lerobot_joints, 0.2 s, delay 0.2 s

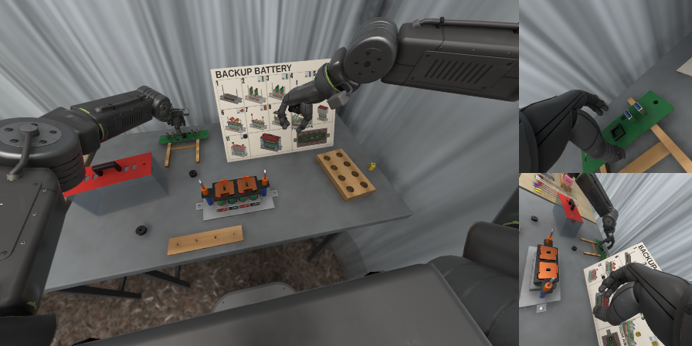R joints 129 61 -117 121 102 -51 13, 464 -163 226, 0 1 -100, 71 71 1, 21, tips 13 23 104, 20 56 105, 5 57 105, -8 34 55, -18 33 50. L joints 92 18 -118 45 90 -40 36, 738 180 49, 0 0 -100, -100 0 0, 64, tips 12 -1 104, 20 -78 106, 5 -78 105, -9 -34 56, -18 -33 50. Torso joints 626. Base. Camera 127 -15 508, 59 -12 -80, -19 -98 0
{"right_j1.pos": 129.0, "right_j2.pos": 60.8, "right_j3.pos": -116.7, "right_j4.pos": 120.8, "right_j5.pos": 101.8, "right_j6.pos": -51.2, "right_j7.pos": 13.1, "right_grip.pos": 26, "right_thumb_x.pos": 12.5, "right_thumb_y.pos": 22.7, "right_thumb_z.pos": 103.8, "right_index_x.pos": 20.2, "right_index_y.pos": 56.3, "right_index_z.pos": 104.9, "right_middle_x.pos": 4.8, "right_middle_y.pos": 56.6, "right_middle_z.pos": 105.0, "right_ring_x.pos": -8.0, "right_ring_y.pos": 34.2, "right_ring_z.pos": 55.4, "right_little_x.pos": -17.6, "right_little_y.pos": 32.6, "right_little_z.pos": 49.8, "left_j1.pos": 92.5, "left_j2.pos": 17.9, "left_j3.pos": -118.4, "left_j4.pos": 45.3, "left_j5.pos": 89.9, "left_j6.pos": -39.9, "left_j7.pos": 36.5, "left_grip.pos": 79, "left_thumb_x.pos": 12.4, "left_thumb_y.pos": -1.1, "left_thumb_z.pos": 104.3, "left_index_x.pos": 20.1, "left_index_y.pos": -77.6, "left_index_z.pos": 105.6, "left_middle_x.pos": 5.1, "left_middle_y.pos": -77.7, "left_middle_z.pos": 105.4, "left_ring_x.pos": -8.5, "left_ring_y.pos": -33.8, "left_ring_z.pos": 55.9, "left_little_x.pos": -18.2, "left_little_y.pos": -32.6, "left_little_z.pos": 50.4, "t1.pos": 625.9, "forward.pos": 0.0, "left.pos": 0.0, "turn_left.pos": 0.0}

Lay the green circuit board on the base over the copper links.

{"right_j1.pos": 129.0, "right_j2.pos": 60.8, "right_j3.pos": -116.7, "right_j4.pos": 120.8, "right_j5.pos": 101.8, "right_j6.pos": -51.2, "right_j7.pos": 13.1, "right_grip.pos": 26, "right_thumb_x.pos": 12.7, "right_thumb_y.pos": 22.5, "right_thumb_z.pos": 103.8, "right_index_x.pos": 20.2, "right_index_y.pos": 55.6, "right_index_z.pos": 104.9, "right_middle_x.pos": 4.8, "right_middle_y.pos": 56.1, "right_middle_z.pos": 105.0, "right_ring_x.pos": -8.0, "right_ring_y.pos": 34.3, "right_ring_z.pos": 54.7, "right_little_x.pos": -18.3, "right_little_y.pos": 33.5, "right_little_z.pos": 49.5, "left_j1.pos": 89.8, "left_j2.pos": 17.2, "left_j3.pos": -119.0, "left_j4.pos": 44.2, "left_j5.pos": 87.7, "left_j6.pos": -37.3, "left_j7.pos": 38.2, "left_grip.pos": 79, "left_thumb_x.pos": 12.6, "left_thumb_y.pos": -1.4, "left_thumb_z.pos": 104.2, "left_index_x.pos": 20.1, "left_index_y.pos": -77.2, "left_index_z.pos": 105.6, "left_middle_x.pos": 5.1, "left_middle_y.pos": -78.1, "left_middle_z.pos": 105.4, "left_ring_x.pos": -8.6, "left_ring_y.pos": -33.8, "left_ring_z.pos": 56.0, "left_little_x.pos": -18.0, "left_little_y.pos": -32.6, "left_little_z.pos": 50.5, "t1.pos": 625.9, "forward.pos": 0.0, "left.pos": 0.0, "turn_left.pos": 0.0}
